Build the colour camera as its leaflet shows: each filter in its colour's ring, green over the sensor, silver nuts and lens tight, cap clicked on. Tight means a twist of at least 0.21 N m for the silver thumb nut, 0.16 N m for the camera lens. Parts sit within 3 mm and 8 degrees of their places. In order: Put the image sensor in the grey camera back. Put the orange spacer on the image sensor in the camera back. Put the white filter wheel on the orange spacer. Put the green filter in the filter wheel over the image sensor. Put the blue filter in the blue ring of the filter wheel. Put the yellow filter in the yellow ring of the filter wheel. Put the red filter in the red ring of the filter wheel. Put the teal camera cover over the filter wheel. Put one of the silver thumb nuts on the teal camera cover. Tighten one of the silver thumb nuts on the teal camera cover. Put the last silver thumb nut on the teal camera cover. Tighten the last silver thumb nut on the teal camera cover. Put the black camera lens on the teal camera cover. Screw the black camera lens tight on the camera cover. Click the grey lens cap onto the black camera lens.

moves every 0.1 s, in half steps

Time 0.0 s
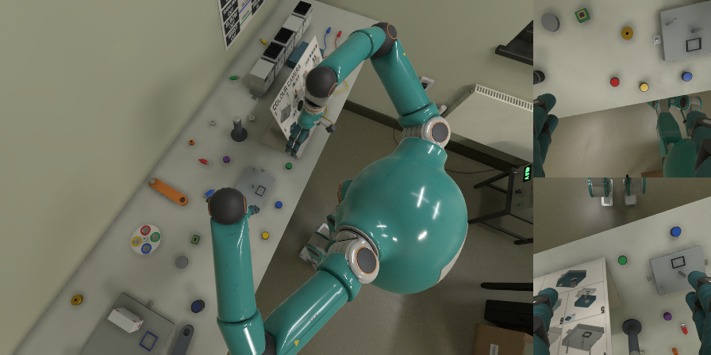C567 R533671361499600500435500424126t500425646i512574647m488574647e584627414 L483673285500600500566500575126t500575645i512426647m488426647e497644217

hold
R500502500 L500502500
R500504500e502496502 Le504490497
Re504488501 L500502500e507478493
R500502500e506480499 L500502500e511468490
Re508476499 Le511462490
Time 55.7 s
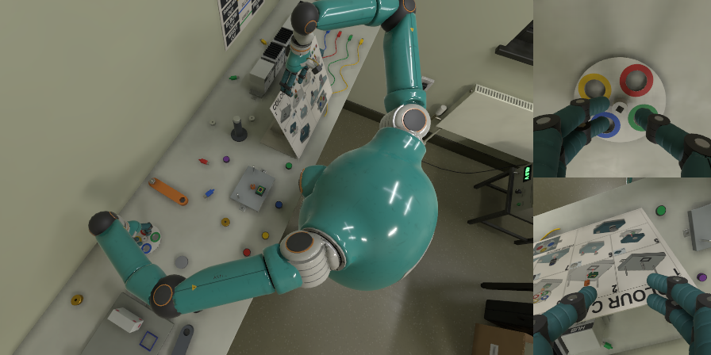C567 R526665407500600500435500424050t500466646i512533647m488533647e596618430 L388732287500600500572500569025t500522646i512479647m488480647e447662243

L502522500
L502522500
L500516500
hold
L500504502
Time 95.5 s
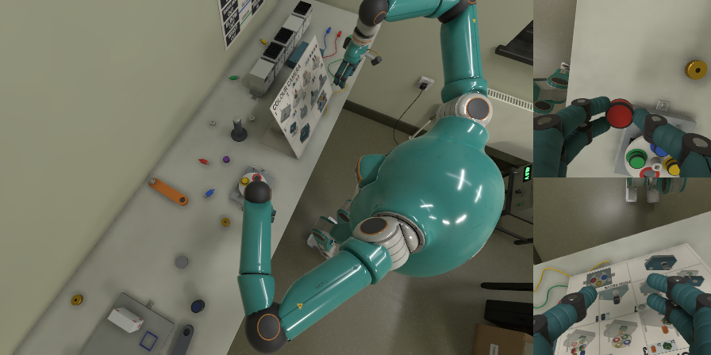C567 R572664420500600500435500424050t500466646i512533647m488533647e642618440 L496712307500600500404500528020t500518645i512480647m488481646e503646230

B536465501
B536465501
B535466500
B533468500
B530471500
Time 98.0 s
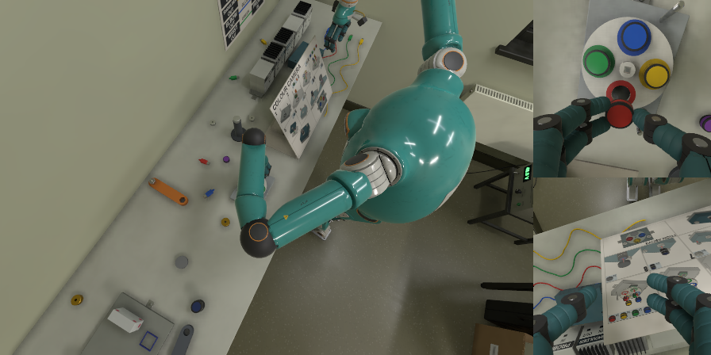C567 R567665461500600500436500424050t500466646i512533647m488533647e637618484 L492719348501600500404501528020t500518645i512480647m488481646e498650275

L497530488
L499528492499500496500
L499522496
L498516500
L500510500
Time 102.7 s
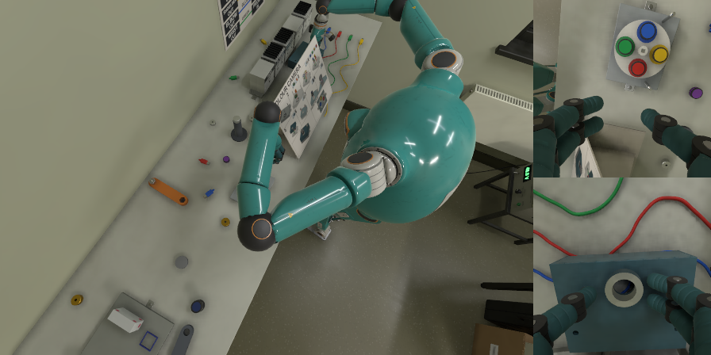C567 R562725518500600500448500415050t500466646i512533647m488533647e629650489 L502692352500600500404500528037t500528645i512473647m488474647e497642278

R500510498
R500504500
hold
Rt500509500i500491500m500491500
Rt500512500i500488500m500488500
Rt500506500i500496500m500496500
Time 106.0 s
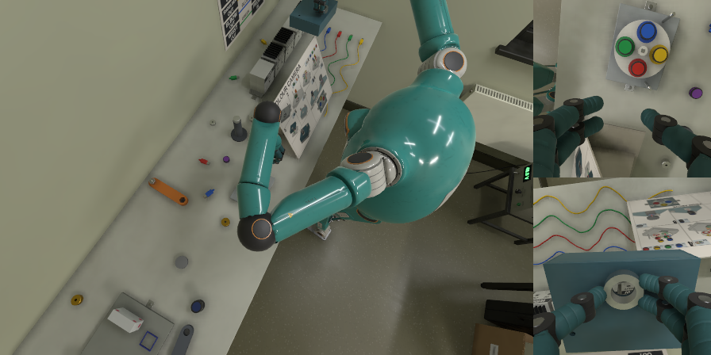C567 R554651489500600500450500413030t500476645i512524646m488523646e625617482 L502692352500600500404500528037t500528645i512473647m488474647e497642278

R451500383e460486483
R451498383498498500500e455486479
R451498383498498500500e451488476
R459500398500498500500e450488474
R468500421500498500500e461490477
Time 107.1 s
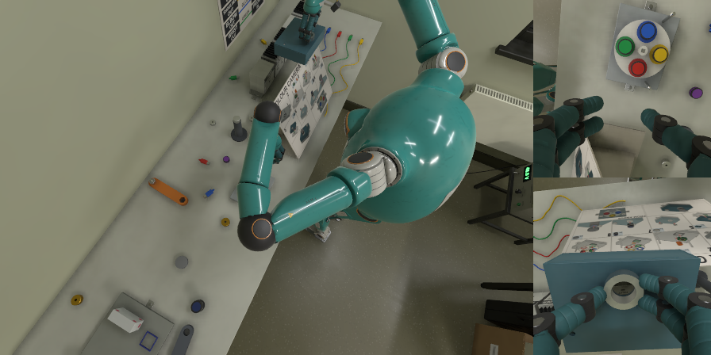C567 R540651455501600500452500412030t500476645i512524646m488523646e608613474 L502692352500600500404500528037t500528645i512473647m488474647e497641278

B499505500
B497509500
B496514500
B496519500
R500498498 B495523501
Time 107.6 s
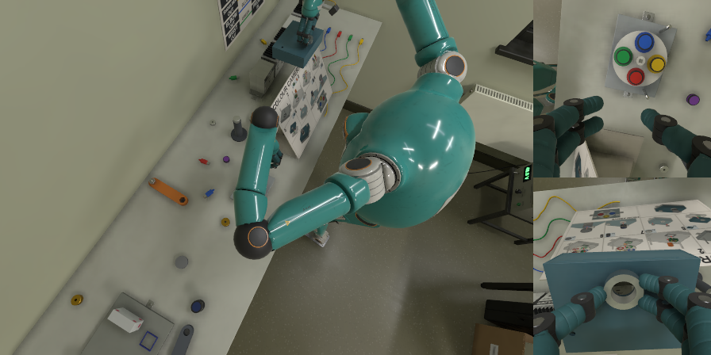C567 R537651449500600500452500412030t500476645i512524646m488523646e606613468 L500692346500600500404500528037t500528645i512473647m488474647e494641272

B493527501
B493530500
B492532500
B492534501
B491535501
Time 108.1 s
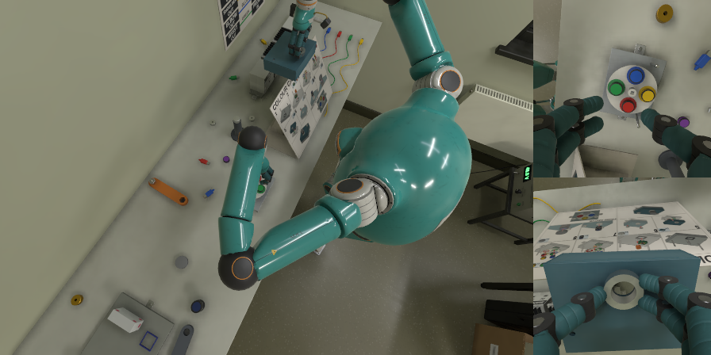C567 R529651434500600500452500412030t500476645i512524646m488523646e598613453 L492692331500600500404500528037t500528645i512473647m488474647e487641256

B491536500
B491536500
B492535501
B492534501
B492532500
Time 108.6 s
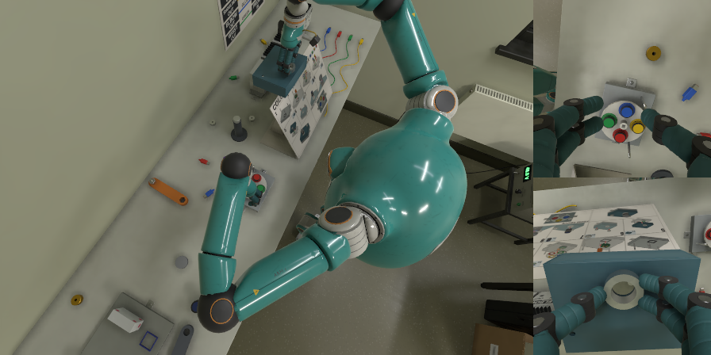C567 R520651415501600500453500412030t500476645i512524646m488523646e588613435 L483692312500600500404500528037t500528645i512473647m488474647e478641238

B493530500
B494527500
B494523500
B495519501
B496514501
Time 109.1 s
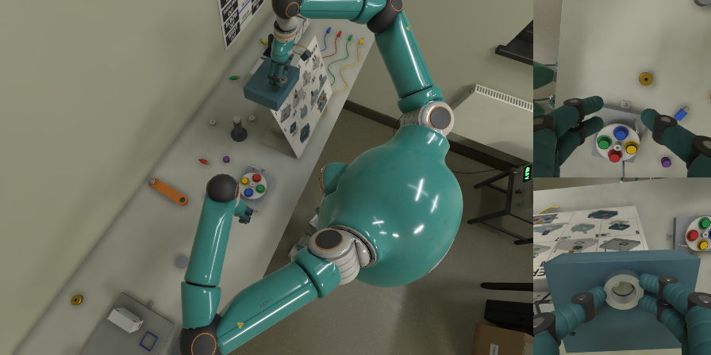C567 R513651402501600500453501412030t500476645i512524646m488523646e582613421 L476692299500600500404500527037t500528645i512473647m488474647e472641225

B498510500
B499505500
hold
hold
hold
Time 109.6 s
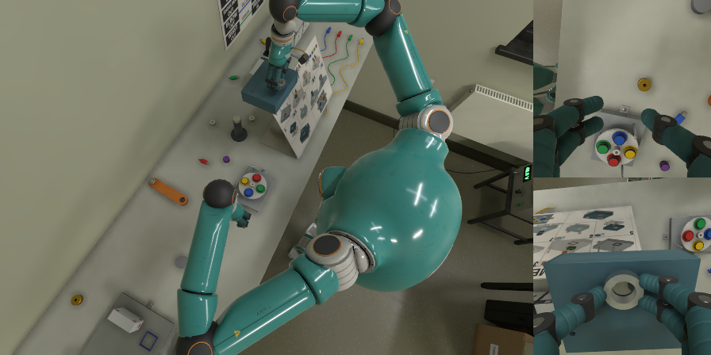C567 R512651400501600500453500412030t500476645i512524646m488523646e581613419 L475692296500600500404500527037t500528645i512473647m488474647e471641222

hold
hold
R491482479
R485468456
R473474423
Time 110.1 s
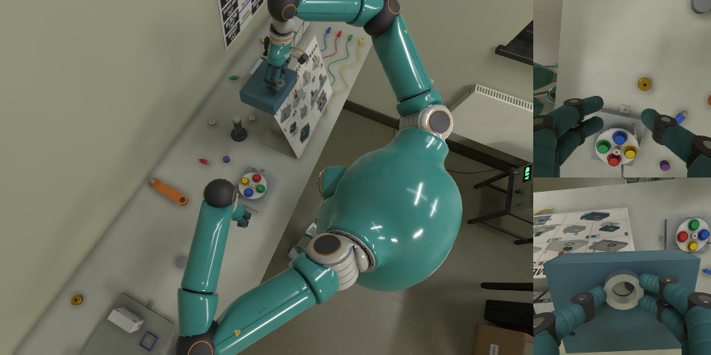C567 R510647395501600500453500412030t500476645i512524646m488523646e578611416 L475692296500600500404500527037t500528645i512473647m488474647e471641222

R464490398500498500500
R460510388e444490450
R463530392500498502500e446496452
R468556403e449512460
R472578417e452528469
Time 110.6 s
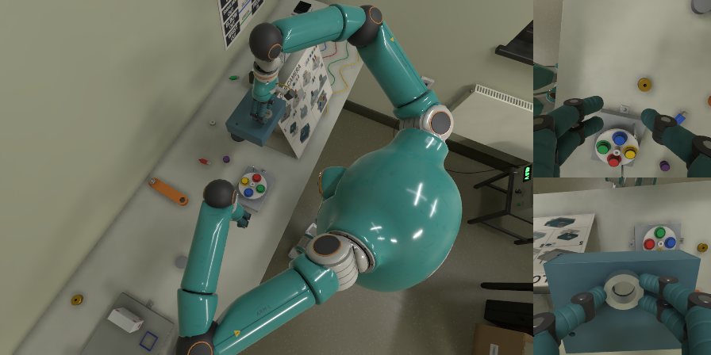C567 R500653366500600501454501411030t500476645i512524646m488523646e563610404 L475692296500600500404500527037t500528645i512473647m488474647e471642222

R476592430498498500500e457536477
R481604442e462542482
R484604448500498502500t500529487m500476490
R484604448
R484608448
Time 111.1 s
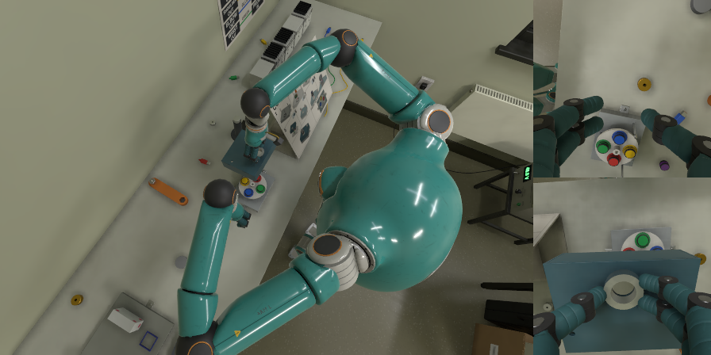C567 R494681350500600501455501411030t500476645i512524646m488523646e551623397 L475692296500600500404500527037t500528645i512473647m488474647e471641222

R484602450498498500500
R485580458e472540471
R488554467500498502500
R494526481
R499508494
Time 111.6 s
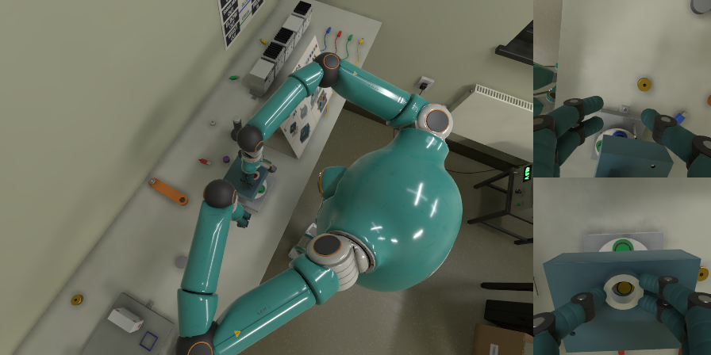C567 R491701339500600500457501410030t500476645i512524646m488523646e544633390 L475692296500600500404500527037t500528645i512473647m488474647e471641222

hold
hold
hold
hold
R517506492500500504500
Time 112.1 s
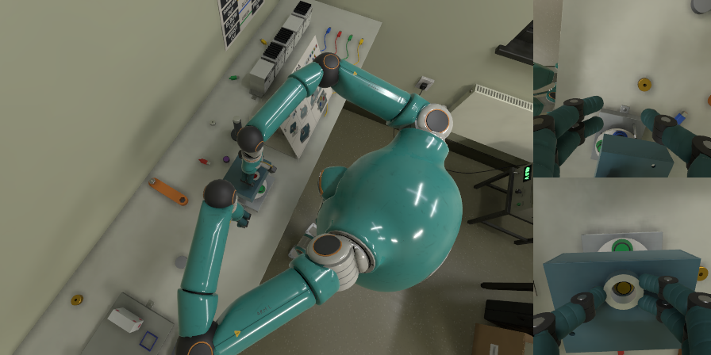C567 R491701339499600500456500410030t500476645i512524646m488523646e544633390 L475692296500600500404500527037t500528645i512473647m488474647e471641222

R533514486499500508500
R529516487499498506500
R519516492500498504500
R509526495
R502536498
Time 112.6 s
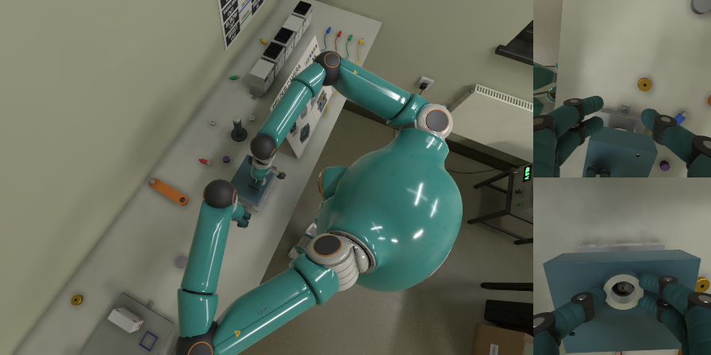C567 R497707336495600500457498410030t500476645i512524646m488523646e546634393 L475692296500600500404500527037t500528645i512473647m488474647e471641222

R500538500
R500534500
R500528500
R502520500e498504498
R500510500
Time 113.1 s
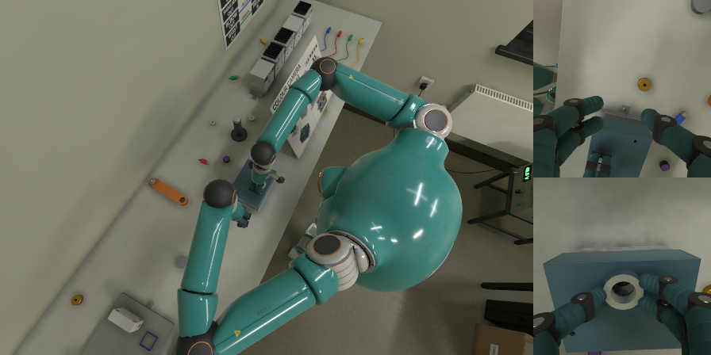C567 R497715336495600500457498410030t500476645i512524646m488523646e544639393 L475692296500600500404500527037t500528645i512473647m488474647e471641222

hold
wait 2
R502500500
hold
R500502500
R500504500
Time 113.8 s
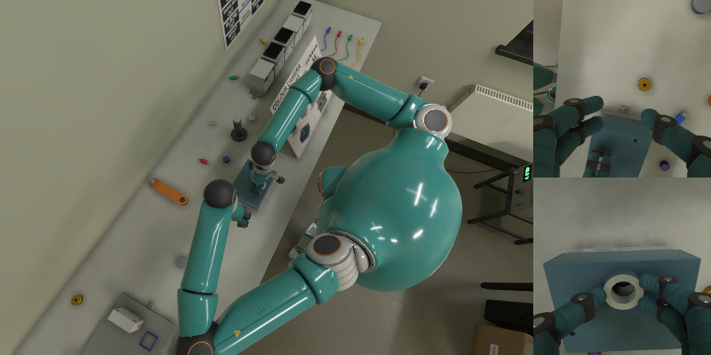C567 R497716336495600500457498410030t500476645i512524646m488523646e544639393 L475692296500600500404500527037t500528645i512473647m488474647e471641222

R500506500
R500506500
R500506500
R500508500
R500508500
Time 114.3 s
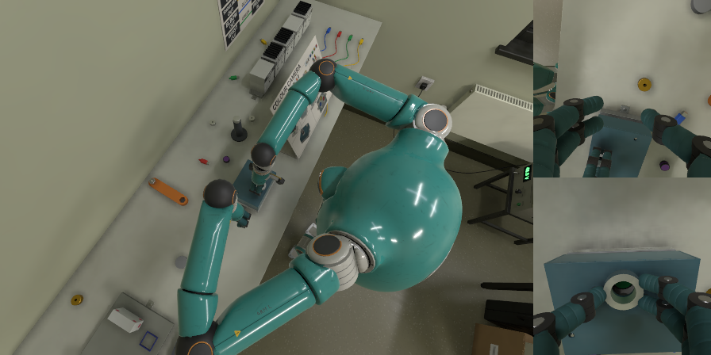C567 R497718337495600500457498410030t500476645i512524646m488523646e544640393 L475692296500600500404500527037t500528645i512473647m488474647e471641222

R502508498
R502506498
R500504500
R500504500
hold
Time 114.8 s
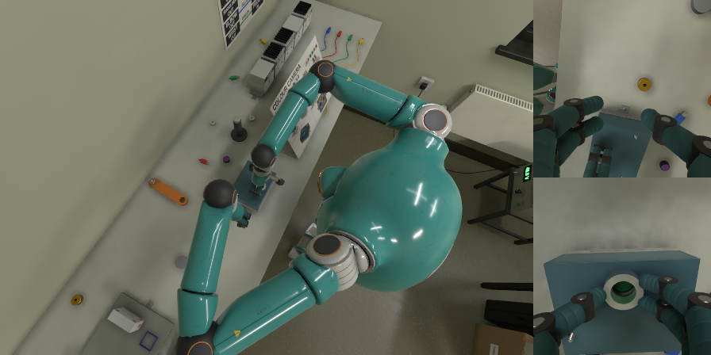C567 R497719336495600500457498410030t500476645i512524646m488523646e544641393 L475692296500600500404500527037t500528645i512473647m488474647e471641222

hold
hold
R500496500498500496500
R498496500497500494500
R500498498498500496500
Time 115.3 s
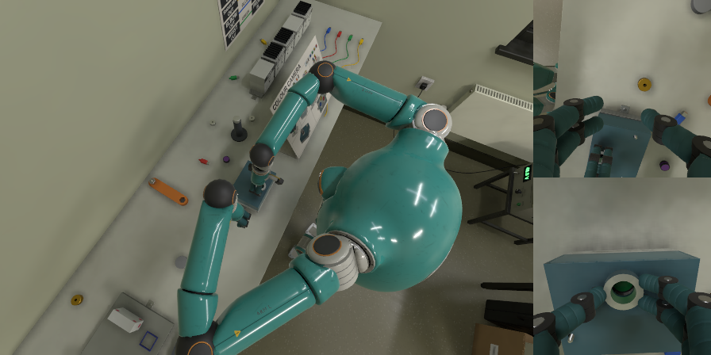C567 R497719336498600499457498410030t500476645i512524646m488523646e544642393 L475692296500600500404500527037t500528645i512473647m488474647e471641222

hold
hold
R504498500
hold
R502500502
hold
